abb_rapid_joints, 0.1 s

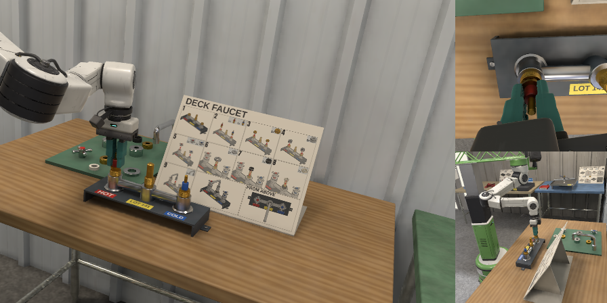R joints 132 79 -109 137 68 -85 15, 455 -350 115, 1 -1 -100, -13 -99 0, 16. Torso joints 509. Base. Camera -639 -658 606, 94 2 -35, 7 -99 14
MoveAbsJ [131.9,78.8,-108.6,136.8,68.4,-85.2,14.8], vmax, fine, tool0;
g_MoveTo 15.8;
Set_torso [509.2];
Set_base [0.0,0.0,0.0];

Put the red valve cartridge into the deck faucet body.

MoveAbsJ [131.9,78.4,-109.3,136.4,67.6,-84.9,14.7], vmax, fine, tool0;
g_MoveTo 0.0;
Set_base [0.3,0.2,0.0];
